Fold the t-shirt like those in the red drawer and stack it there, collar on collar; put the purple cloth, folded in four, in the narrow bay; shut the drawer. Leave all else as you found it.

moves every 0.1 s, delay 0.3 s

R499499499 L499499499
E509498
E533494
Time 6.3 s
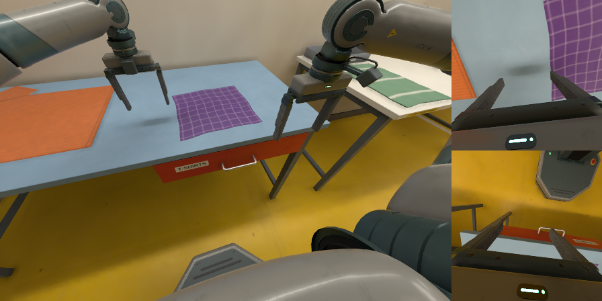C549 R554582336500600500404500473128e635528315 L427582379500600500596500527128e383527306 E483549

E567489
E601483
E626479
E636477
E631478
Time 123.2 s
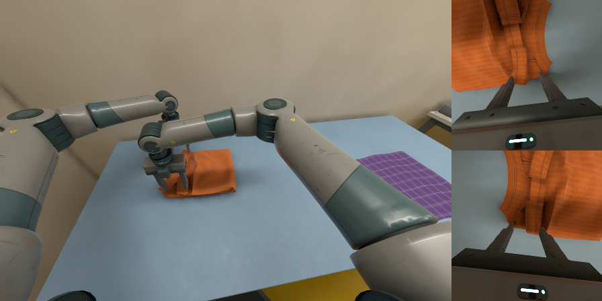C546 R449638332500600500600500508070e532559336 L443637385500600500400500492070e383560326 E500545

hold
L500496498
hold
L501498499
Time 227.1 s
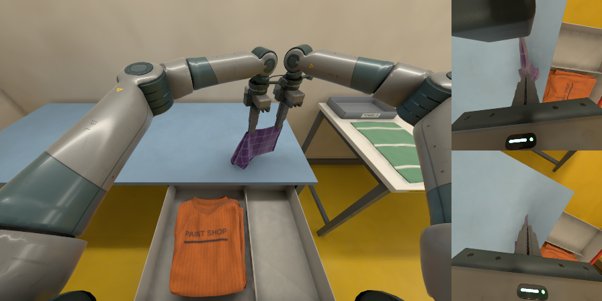C546 R560603387500600500523500403002e614539322 L529603379500600500524500403002e452539339 E500545

R516499492500513500500 L514499507501513500500
R511499493500510499500 L510499505501510499500
R506499496
L502499501
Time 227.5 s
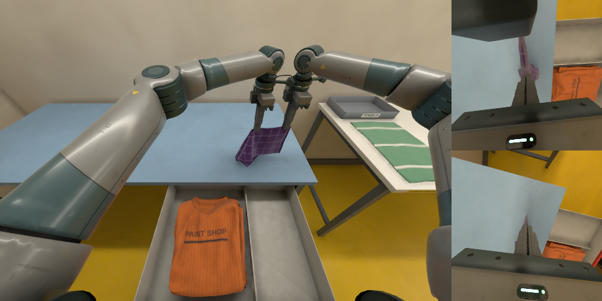C546 R567603384500600500505500400002e619539318 L535603382499600499505499400002e461540338 E500545

hold
hold
hold
hold
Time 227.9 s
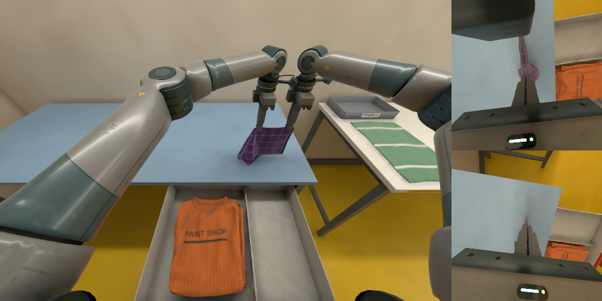C546 R569603383500600500498500400002e622539316 L537603384500600500498500400002e465541337 E500545

hold
hold
hold
hold
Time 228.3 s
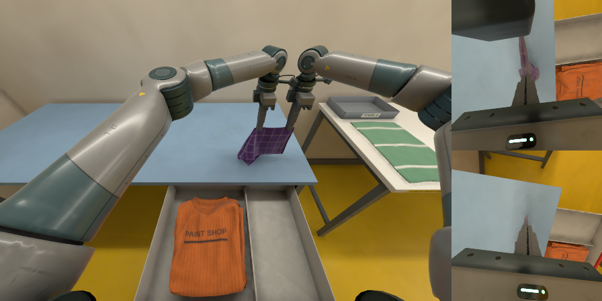C546 R570603383500600500498500400002e622539316 L537603384500600500498500400002e465541337 E500545

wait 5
L499499498500500500538
hold
hold
hold
hold
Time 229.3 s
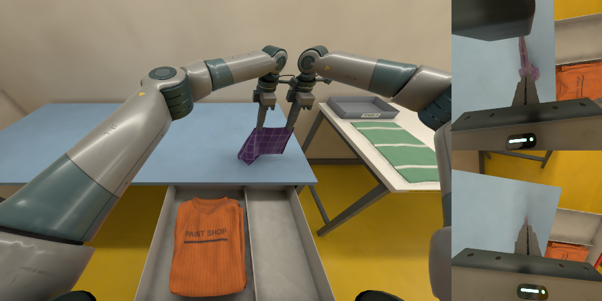C546 R569603383500600500498500400002e622539316 L537603384500600500498500400014e465541337 E500545

hold
R499497498 L496496498e503498500
R499493498501498500500 L491490497500497500500e496492500
R498487498501495500500 L484483495500494500500
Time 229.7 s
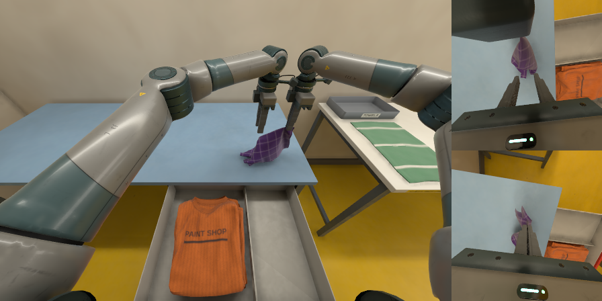C546 R569603383500600500498500400002e622539316 L537603384500600500498500400040e465541337 E500545

R495480498502492500500 L475475493500490500500
R493476498503489500500 L466473490500487500500
R490473497505486499500 L459479488500484500500
R487472497506483498500e497485499 L454488486500482500500
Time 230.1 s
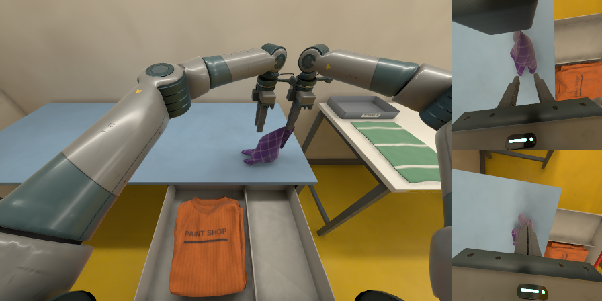C546 R569601383500600500500500400002e622539316 L535601383500600500501500400040e463538337 E500545

R484471496506481498500 L452495485499482500500
R480472494506480497500 L450499484499482500500
R477473493506480497500 L449501484499482500500e448499500
R473474491506480497500 L449502483499482500500e448500498
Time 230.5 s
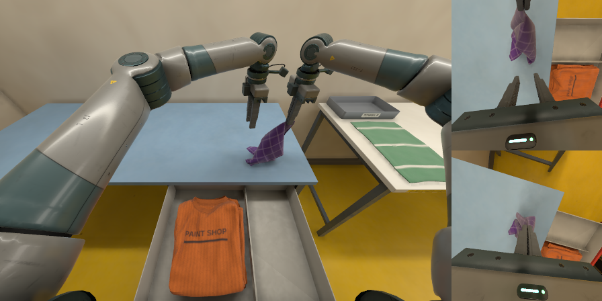C546 R567594383501600505513505401002e622535315 L525594381500600501516501401040e450534339 E500545

R471474491506480497500 L449503483499483500500e450499496
R468475490506480498500 L450503483499483500500e450500494
R466477490506480498500 L449504483499483500500
R465477489507480498500 L450504483500482500500
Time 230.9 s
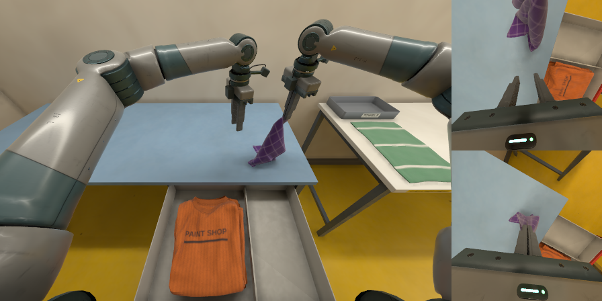C546 R561586381502599511534510406002e621530315 L510595377500600501535501406040e433533339 E500545

R463477489507480497500 L450505482500482500500
R463478488507479497500 L452505482499482500500
R463479489507479496500 L454505483499483500500
R463481489507479495500 L456506484499484500500
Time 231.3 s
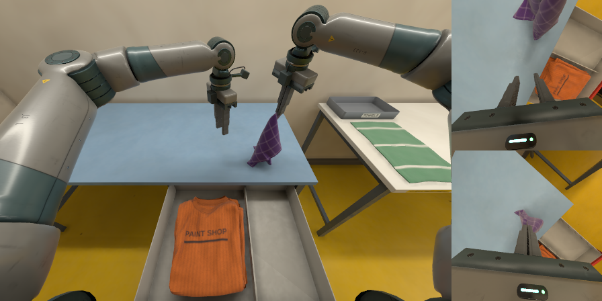C546 R551579379502598518553515417002e618526316 L494596372500600500551500414040e416533337 E500545

R464482490507479494500 L459508485499485501500e464502486
R464483489507480493500 L460509485500486501500
R463483489507480492500 L461511485500486501500
R462483489507480492500 L462512485500486500500
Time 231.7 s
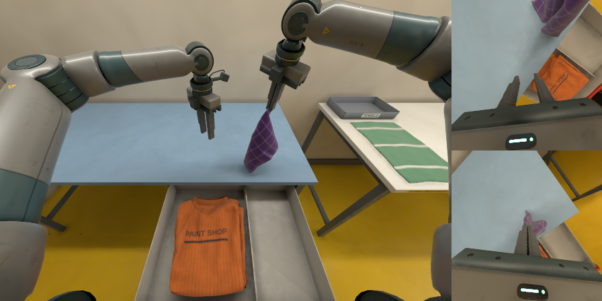C546 R540573376501597526571518432002e613522318 L480598368500600500567500425040e402534333 E500545

R461484489507480492500e471482507 L464514486499486500500
R460485489507480492500e469483507 L465515486499487500500
R459485488507480492500 L467517486499487500500
R458486488507480492500 L468518486500487500500
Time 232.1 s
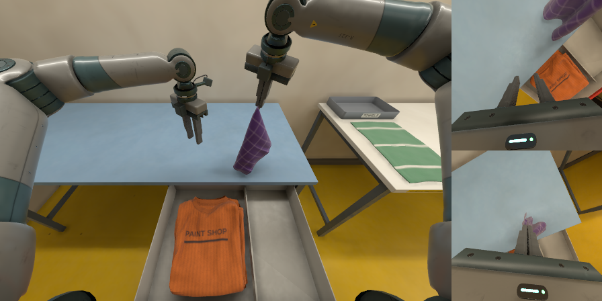C546 R529568373502594533585516450002e606518320 L468601364500600501577501436040e390535329 E500545

R457487488507479492500 L469519486500486500500
R457488488507480492500 L470519487500487500500
R459489489507481492500 L473518488500488500500
R464491490506483494500 L477517490500489500500
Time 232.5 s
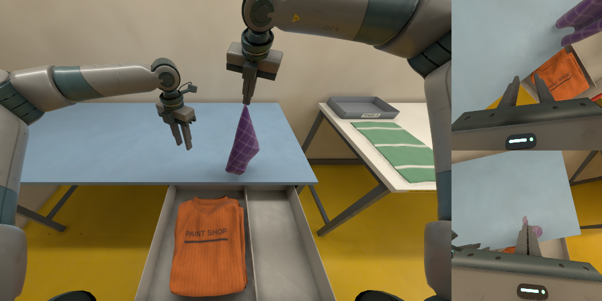C546 R517563370503591541595510470002e597512323 L458606360500600500585500448040e381538324 E500545

R471493492505487495500 L483514492500491500500
R480495493503490497500 L488510494500494501500
R489497495
L498501497500498501500
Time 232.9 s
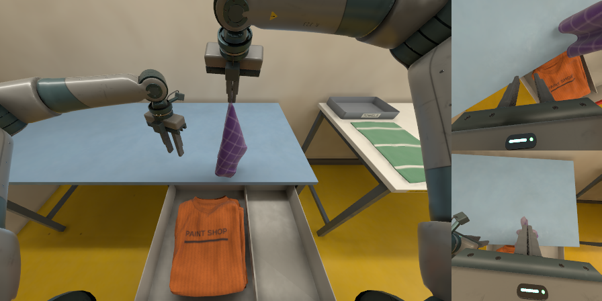C546 R504560368502588547600503491002e587508325 L449612357500600500592500460040e373542319 E500545

L500500498500499500500
hold
R500499499
hold
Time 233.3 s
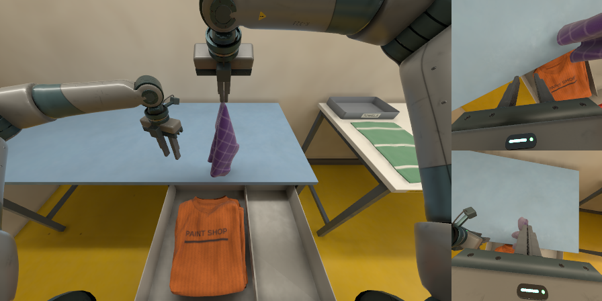C546 R499559366500587550600500499002e583507325 L446615356500600500594500465040e370543317 E500545

hold
hold
hold
hold
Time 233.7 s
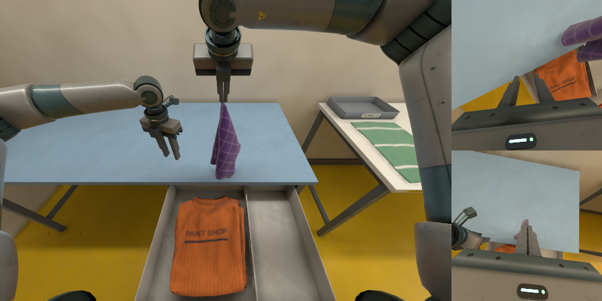C546 R498559366500587550600500500002e583507325 L445615355500600500594500465040e370544317 E500545

hold
hold
hold
hold
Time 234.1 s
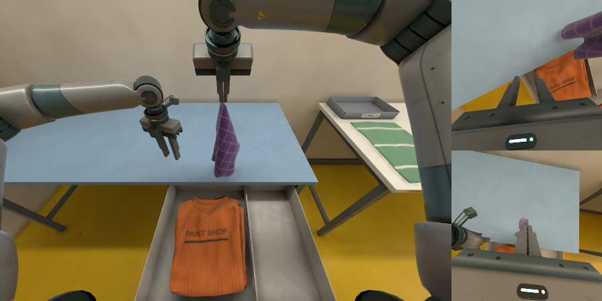C546 R498559366500587550600500499002e582507325 L445615355500600500594500465040e370544317 E500545

hold
hold
hold
hold
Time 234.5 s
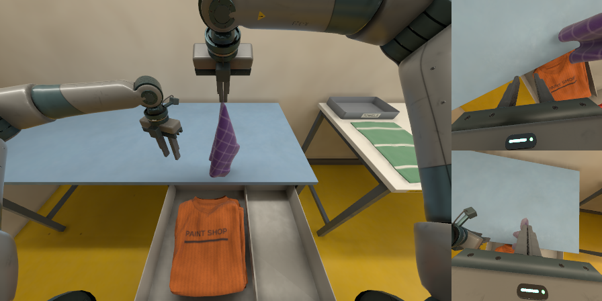C546 R498559366500587550600500499002e582507325 L445615355500600500594500465040e370544317 E500545

hold
hold
hold
hold
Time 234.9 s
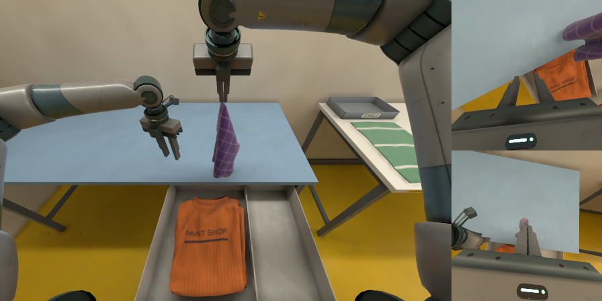C546 R498559366500587550600500499002e582507325 L446615355500600500594500465040e370544317 E500545

hold
hold
hold
hold
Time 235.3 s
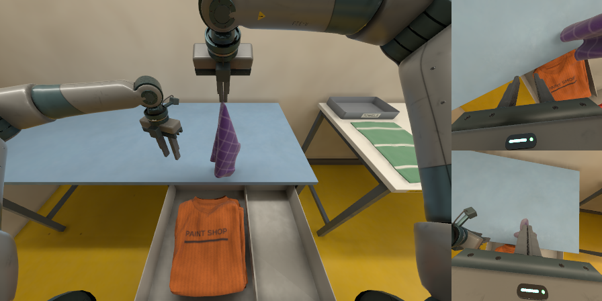C546 R498559366500587550600500499002e582507325 L446615355500600500594500465040e370544317 E500545

hold
hold
hold
hold
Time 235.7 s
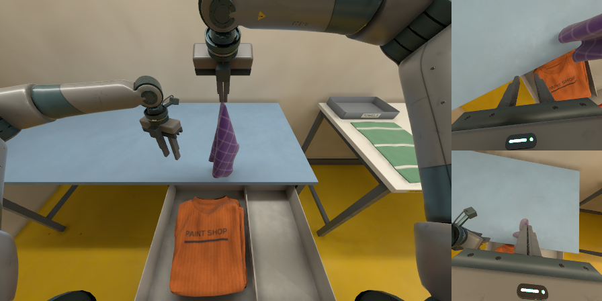C546 R498559366500587550600500499002e582507325 L446615355500600500594500465040e370544317 E500545

hold
hold
hold
hold
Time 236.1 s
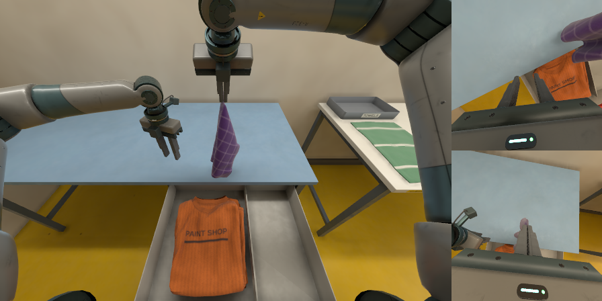C546 R498559366500587550600500499002e582507325 L446615355500600500594500465040e370544317 E500545

hold
hold
hold
hold
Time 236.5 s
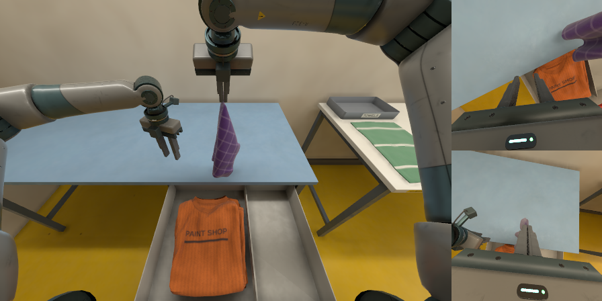C546 R498559366500587550600500499002e582507325 L446615355500600500594500465040e370544317 E500545

hold
hold
hold
hold
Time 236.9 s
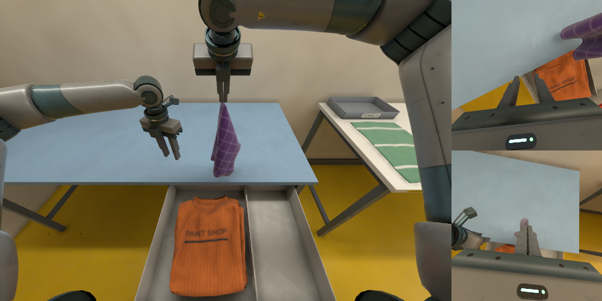C546 R498559366500587550600500499002e582507325 L446615355500600500594500465040e370544317 E500545

hold
hold
hold
hold
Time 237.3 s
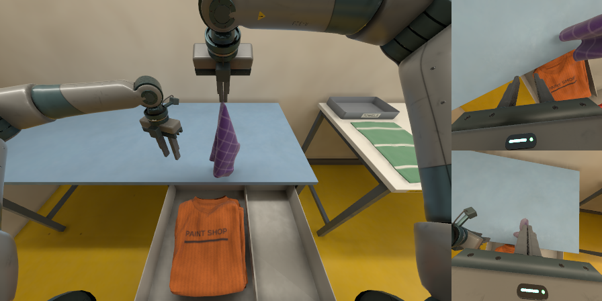C546 R498559366500587550600500499002e582507325 L446615355500600500594500465040e370544317 E500545

hold
hold
hold
hold
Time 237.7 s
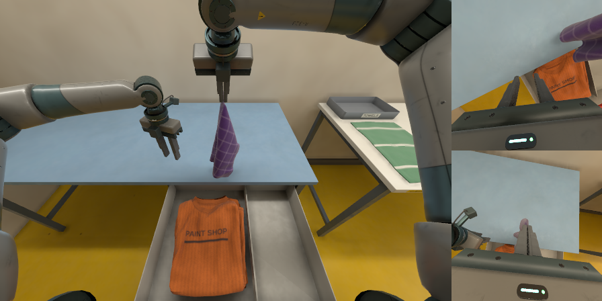C546 R498559366500587550600500499002e582507325 L446615355500600500594500465040e370544317 E500545

hold
R504503503 L503499501500503500500
R507507508499500499500 L505500502500506500500
R512513515498500499500 L508501504500511500500e507499506
R517517519496500500500 L510502505500515500500
R521521519496500500500 L512503506500517500500
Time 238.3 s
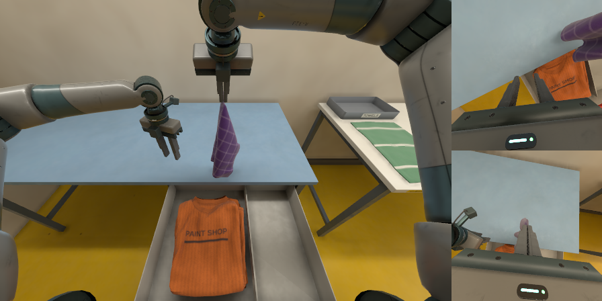C546 R498559366500587550600500499002e583507325 L446615356500600500594500465040e370544317 E500545

R524523518496500500500 L514503507500517500500
R526524515497499500500 L514503507500516500500
R527524513497499500500 L514503506501515500500
R528524511497499500500 L514503506501514500500
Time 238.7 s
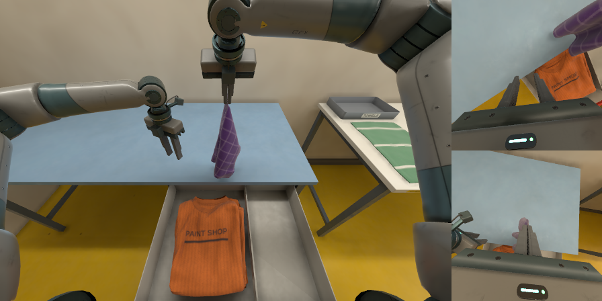C546 R502564372501588547600500499002e586511326 L448616357500600500588500453040e373543319 E500545

R529523509497499499500 L515503505501513500500
R530523508497499499500e523515497 L515503506500512500500
R530523507497499499500e524515496 L515504505500512500500
R531523507497499499500 L515504505500513500500
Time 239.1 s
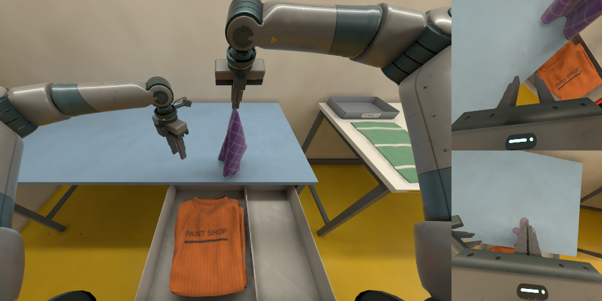C546 R510572376500590544600500500002e592518327 L452617359500600500579500439040e376544321 E500545

R531523507496499499500 L515504505500513500500
R531523507496498499500 L516504505500513500500
R530523508 L517505505500512500500
R530524508497498500500 L518505506501511500500
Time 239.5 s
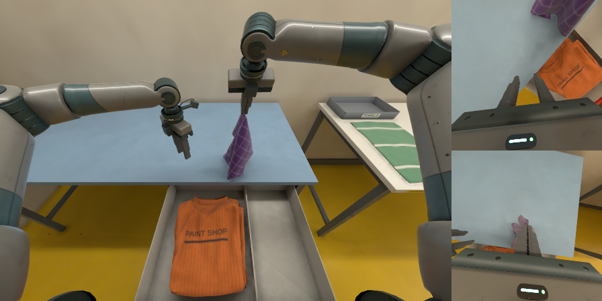C546 R519579379501591540600499501002e600522325 L456619361500600500570500429040e380545324 E500545

R530523507497498499500 L519505506501511500500
R530524507497497499500 L519505506501511500500
R529523507497497499500 L520505506500511500500
R529524507497497499500 L520506506500511500500e521502511
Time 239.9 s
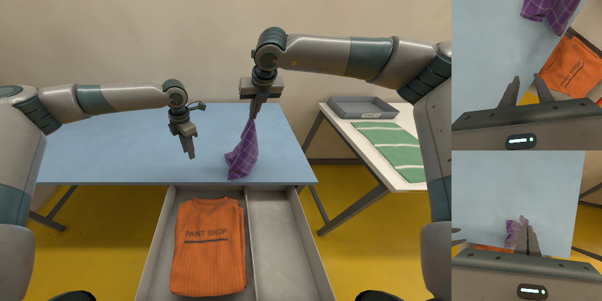C546 R528586382500593537600498503002e606528324 L461620363500600499560500420040e385547327 E500545

R529524507497498499500 L521506506500511500500
R529525507497498499500 L521506506500511500500
R528525506497498499500 L521506506501511500500
R527526506497497499500 L521507506501510500500
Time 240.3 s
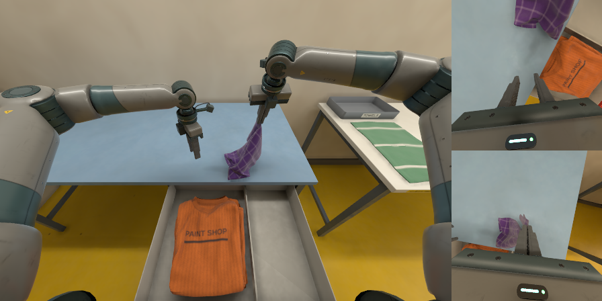C546 R537594384500594534600498506002e613533321 L467622365500600500550500413040e390548330 E500545

R527526506497496499500 L522507506501509500500
R527526506497496499500 L522507505500509500500
R526526506497496499500e509513496 L522507505500508500500
R524525506497496498500 L521507505500508500500
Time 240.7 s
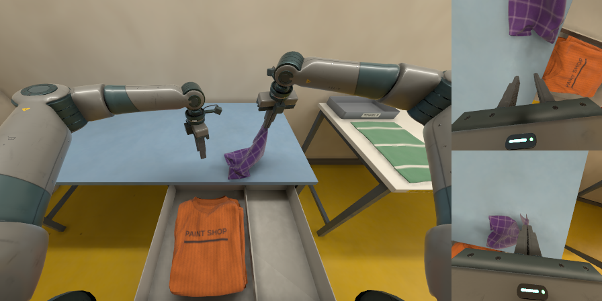C546 R546602386500595530600497508002e617538319 L474624367500600500539500408040e396548333 E500545

R522524505497496498500 L520506504500507499500
R517519504 L516505503500506499500
R513514502498498499500 L512504502
R508508501 L506502501501502500500
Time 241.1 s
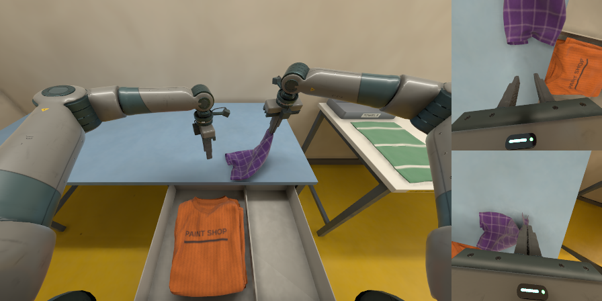C546 R554611388500596527599496513002e621543317 L481627369499600500531500405040e403550336 E500545

R503504500500499500500
hold
hold
hold
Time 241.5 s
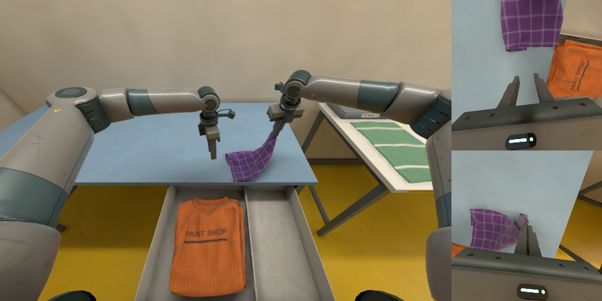C546 R559616389501597524599496515002e622545316 L485629370500600499526499403040e407552337 E500545

L500499499
hold
R499498499
R498498499
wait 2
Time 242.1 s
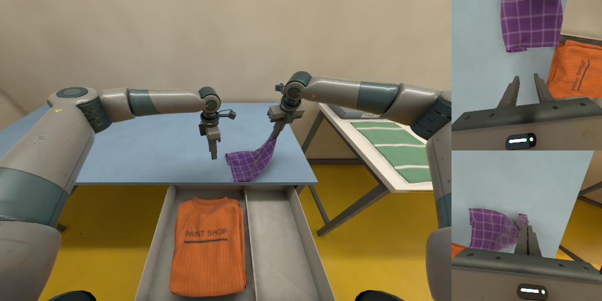C546 R559617390500597525599496516002e623546316 L485629370500600500526500403040e407552337 E500545

hold
hold
L507501498500501500495
L515504498500503500500
L526509498500504500500
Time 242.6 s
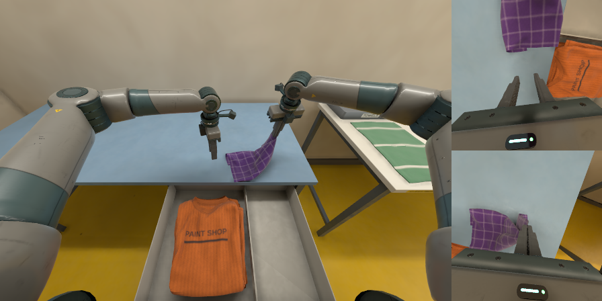C546 R559617390500597525599496516002e623546316 L485629370500600500526500403040e407552337 E500545

L533513498501505500500
L537517498501506500500
L538520498501506500500e536512507
L537524499501507500500
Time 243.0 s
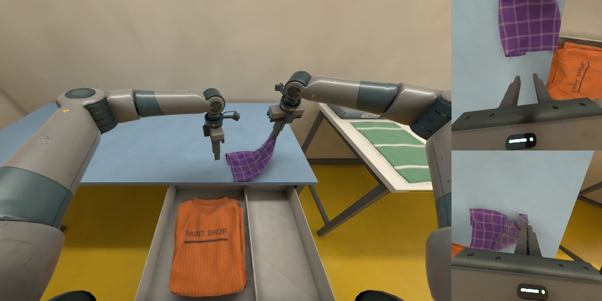C546 R559617390500597525599496516002e623546316 L490631370500600500523500403035e411553338 E500545

L535526499501506500500
L531528500501505500500
L526528501
L519524502
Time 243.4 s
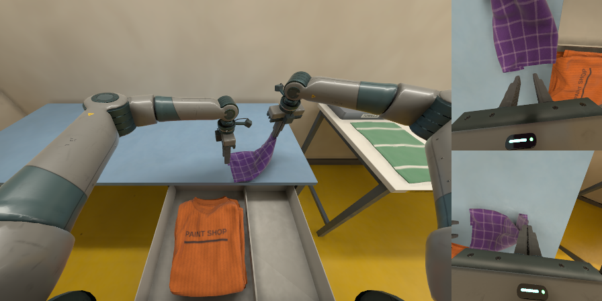C546 R559617390500597525599496516002e623546316 L502638370499600501516501401035e422557340 E500545

L512519501
L506511500
L502505500
hold
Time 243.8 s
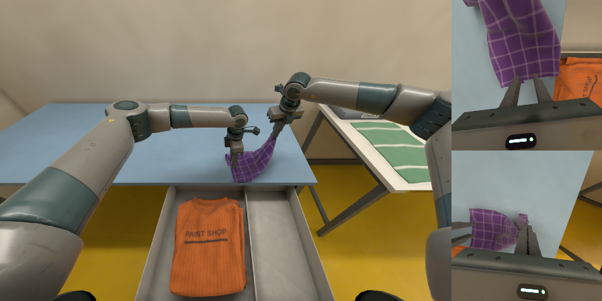C546 R559618390500597525599496516002e622546316 L510647370499600501513501401035e431563341 E500545

hold
hold
hold
hold
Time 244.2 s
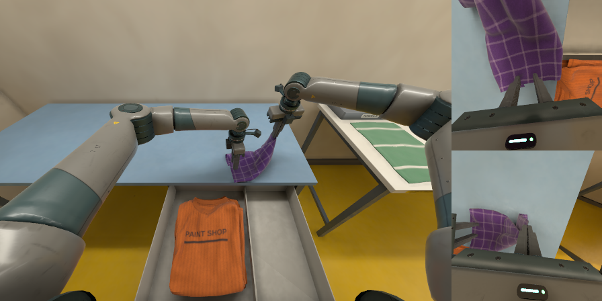C546 R559618390500597525599496516002e623546316 L511649370499600501513501401035e433565341 E500545

hold
hold
L498499499
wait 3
L500502499
L500504499
L500507499
L500507499
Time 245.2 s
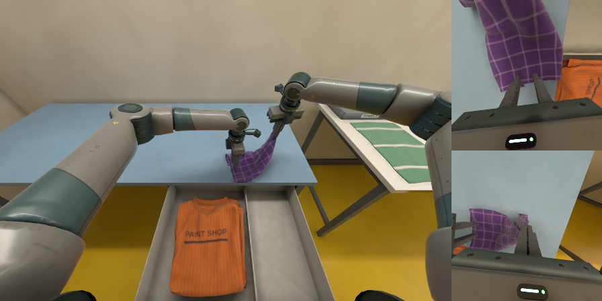C546 R559618390500597525599496516002e622546316 L511649370499600501513501401035e433565341 E500545

L500508499
L500507499
hold
L499502499
